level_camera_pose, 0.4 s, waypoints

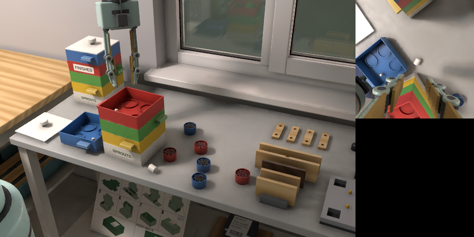R -191 559 1166, 2 98 -22, 93 6 36, 50. Base. Camera 739, -2 52 85, 100 3 0
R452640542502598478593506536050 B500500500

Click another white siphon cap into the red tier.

R451669547500590457600500500031
